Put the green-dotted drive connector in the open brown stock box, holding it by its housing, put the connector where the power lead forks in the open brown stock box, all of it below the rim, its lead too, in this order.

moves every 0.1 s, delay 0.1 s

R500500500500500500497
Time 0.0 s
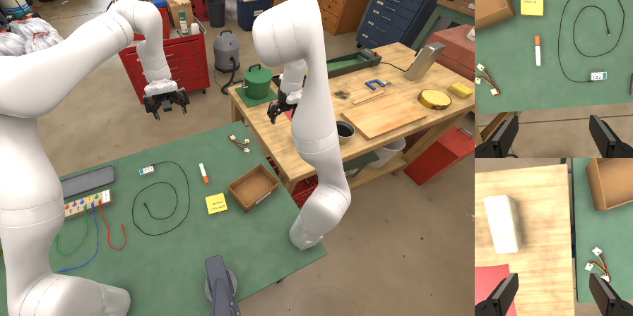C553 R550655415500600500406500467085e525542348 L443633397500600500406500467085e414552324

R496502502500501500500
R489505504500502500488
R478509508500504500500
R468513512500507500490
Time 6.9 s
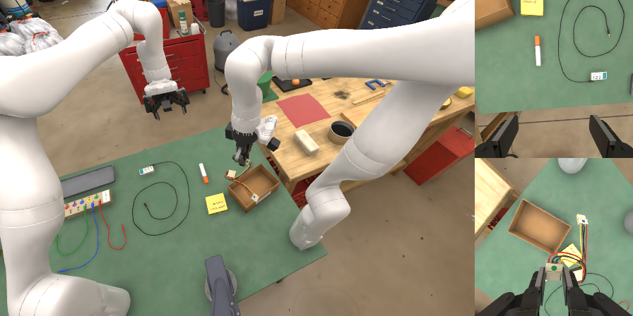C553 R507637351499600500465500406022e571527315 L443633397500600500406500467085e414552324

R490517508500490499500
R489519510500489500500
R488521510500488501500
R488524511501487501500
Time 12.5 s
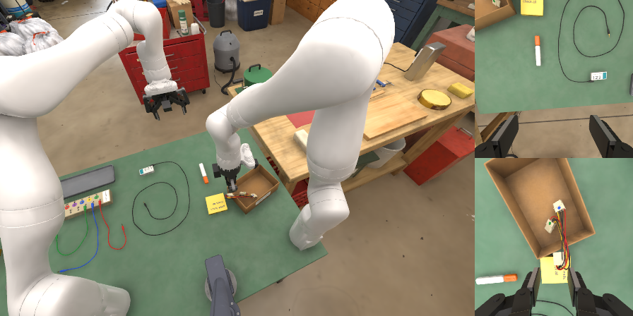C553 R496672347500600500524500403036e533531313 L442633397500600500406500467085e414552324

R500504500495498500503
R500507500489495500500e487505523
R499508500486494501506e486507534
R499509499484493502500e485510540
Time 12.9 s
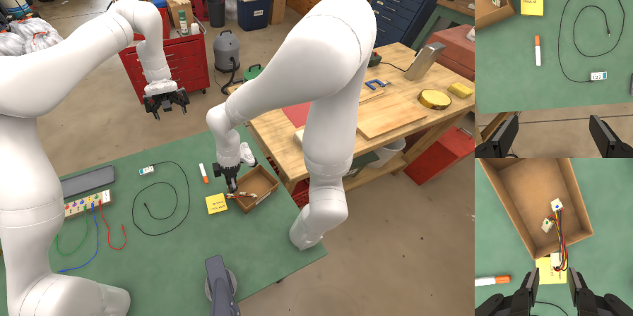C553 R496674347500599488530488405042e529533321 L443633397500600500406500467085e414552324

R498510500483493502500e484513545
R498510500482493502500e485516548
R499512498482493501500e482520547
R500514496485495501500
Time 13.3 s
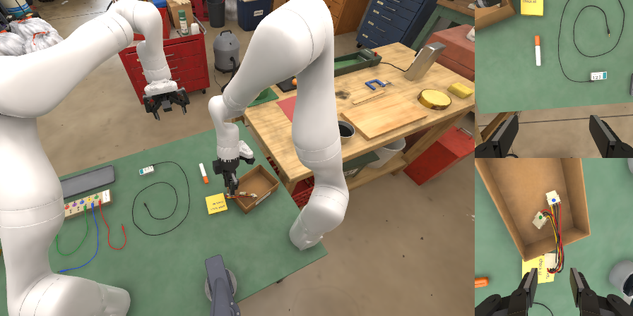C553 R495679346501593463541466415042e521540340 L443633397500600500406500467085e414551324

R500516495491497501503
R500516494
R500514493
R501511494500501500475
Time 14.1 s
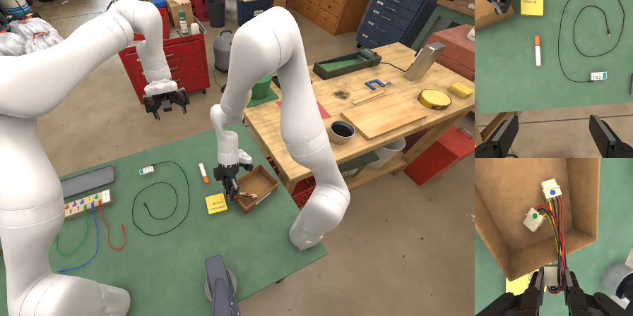C553 R496687343502590456542459419023e516546348 L443633397500600500406500467085e414552324

hold
hold
R500500500500500500504
hold
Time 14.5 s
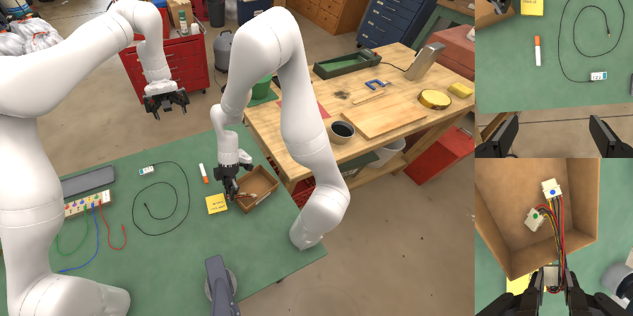C553 R496687343502590456542460419023e516546348 L443633397500600500406500467085e414552324

hold
hold
hold
hold
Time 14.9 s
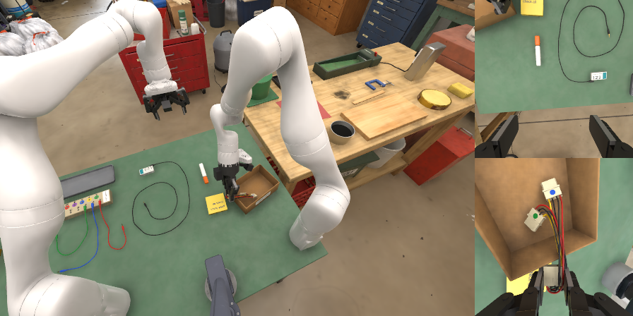C553 R496687343502590456542460419023e516546348 L443633397500600500406500467085e414552324

hold
hold
hold
hold
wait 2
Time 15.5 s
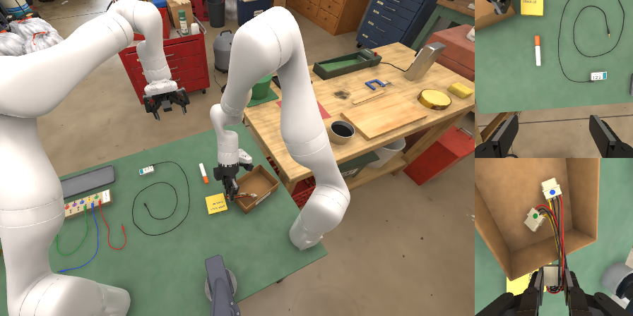C553 R496687343502590456542460419023e516546348 L443633397500600500406500467085e414552324

hold
hold
hold
hold
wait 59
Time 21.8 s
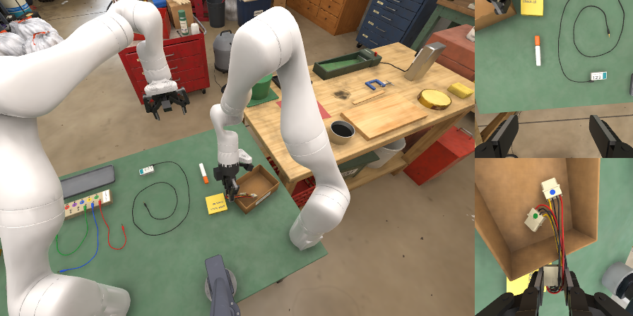C553 R496687343502590456542460419023e516546348 L443633397500600500406500467085e414552324

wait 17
R499493499
R500486499502500500500
R508485503507500501500
R519489506513500500500
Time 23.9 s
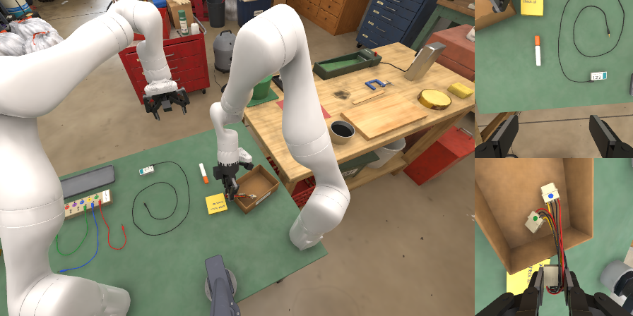C553 R496683343501591458542462418023e520541343 L443633397500600500406500467085e414552324

R525498510518500500490e521480463
R526507511519500500500e511486463
R520517508517500500500e500495476
R510524505514500500500
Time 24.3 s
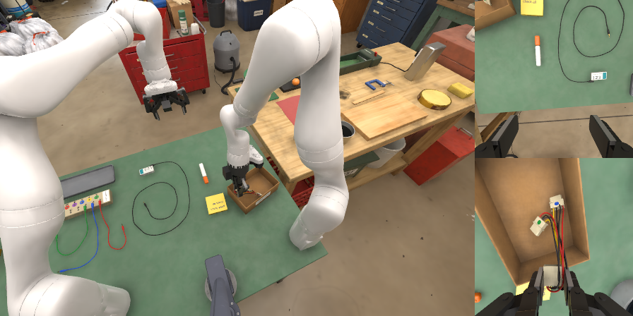C553 R506684347500598481542483411023e526536330 L443633397500600500406500467085e413552324

R505528502511500500500
R504527502509500500504
R503522502508500500500
R502515501506500500500
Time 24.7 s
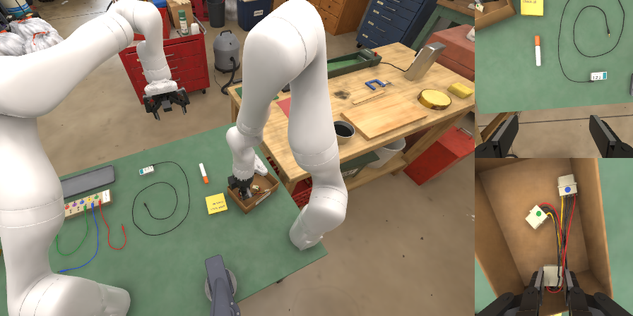C553 R508695349500600497542497409023e517540333 L443633397500600500406500467085e414552324

R501507500
R500502500501500500490
hold
hold
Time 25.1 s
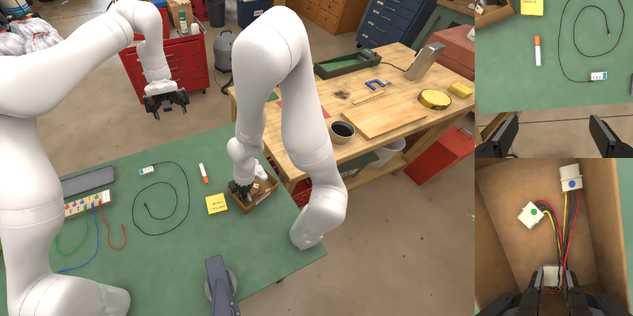C553 R508698349500600501542501409023e515541333 L442633397500600500406500467085e413552324

hold
R500500500500500500504
hold
hold
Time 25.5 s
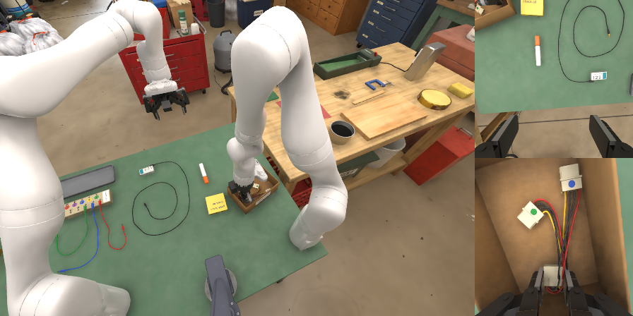C553 R508698349500600501542501409023e515541333 L443633397500600500406500467085e414552324

hold
hold
hold
hold
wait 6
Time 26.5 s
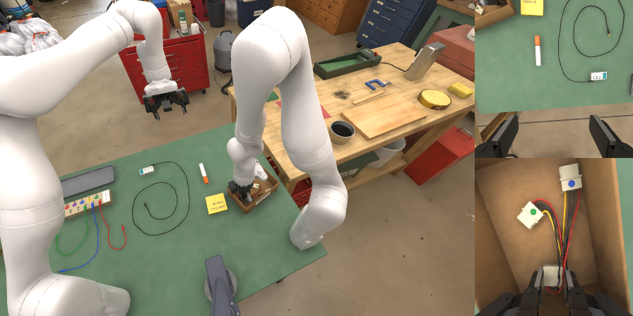C553 R508698349500600501542501409023e515541333 L443633397500600500406500467085e414552324

hold
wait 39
R500500500500500500511
hold
hold
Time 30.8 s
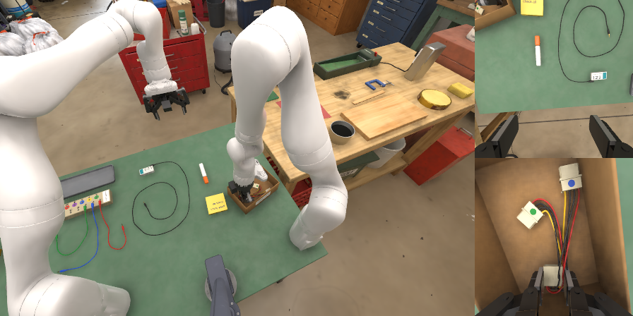C553 R508698349500600501542501409029e515541333 L443633397500600500406500467085e414552324

hold
R500498500
R501490500
R500480500
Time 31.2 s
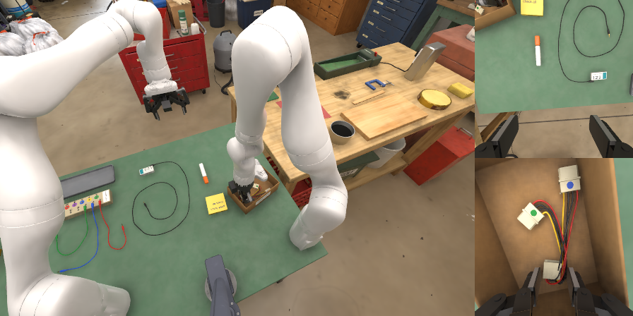C553 R509696349500600501542501409034e517540331 L443633397500600500406500467085e414552324

R499472500
R499467500
R499458500
R500451500
